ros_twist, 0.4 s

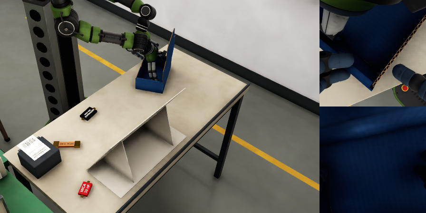R 469 30 825, 36 4 -93, 4 -100 -2, 121, tips 0 -70 146, 12 69 146, -12 66 148. L 387 85 855, 44 -22 -87, -74 -64 -21, 46, tips 0 32 129, 12 -29 127, -12 -34 133. Base. Camera 941 -1391 2012, -22 69 -69, 93 35 5

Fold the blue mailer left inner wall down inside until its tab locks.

right_twist: {linear: {x: 0.003, y: -0.002, z: 0.001}, angular: {x: 0.03, y: -0.02, z: -0.01}}
right_gripper: {position: 0.122}
right_thumb: {thumb_x: 0.000, thumb_y: 0.000, thumb_z: 0.000}
right_index: {index_x: 0.000, index_y: 0.000, index_z: 0.000}
right_middle: {middle_x: 0.000, middle_y: 0.007, middle_z: -0.002}
left_twist: {linear: {x: 0.003, y: 0.001, z: 0.042}, angular: {x: -0.15, y: -0.16, z: -0.04}}
left_gripper: {position: 0.045}
left_thumb: {thumb_x: 0.000, thumb_y: 0.000, thumb_z: 0.000}
left_index: {index_x: 0.000, index_y: -0.006, index_z: 0.005}
left_middle: {middle_x: 0.000, middle_y: 0.007, middle_z: -0.009}
cmd_vel: {linear: {x: 0.000, y: 0.000}, angular: {z: 0.000}}
